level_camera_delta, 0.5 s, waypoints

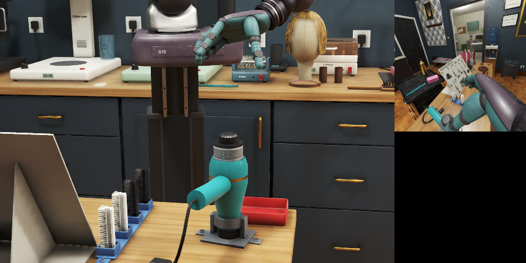R 60 152 1153, -20 70 -68, -98 -18 10, 96, tips 15 -12 123, 21 106 124, 4 106 125, -13 107 122, -28 104 102. Base. Camera 497, 0 25 97, 100 2 0

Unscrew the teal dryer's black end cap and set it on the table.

R443503503547532468500i500500500r500500500 B500500500
